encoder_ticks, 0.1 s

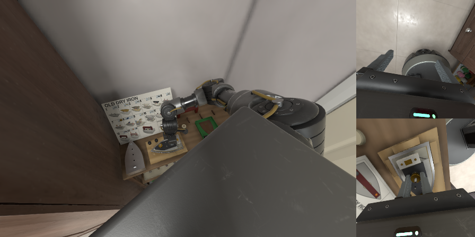R joints 52 35 -89 100 -72 -34 85, 396 -234 861, 1 0 -100, -90 44 0, 24. L joints 0 4 129 37 3 -41 118, -57 452 570, 0 0 -100, 93 -36 0, 110. Torso joints 924. Base. Head -40 55. Camera 106 -46 1610, 44 -37 -82, -64 -77 0
2641,2449,1035,3184,1226,1663,3017,24,2045,2092,3514,2472,2079,1587,3392,110,924,0,0,2048,1593,2673

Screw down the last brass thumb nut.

2630,2450,1052,3177,1221,1664,3375,19,2045,2091,3514,2473,2078,1587,3392,110,925,0,0,2048,1593,2673
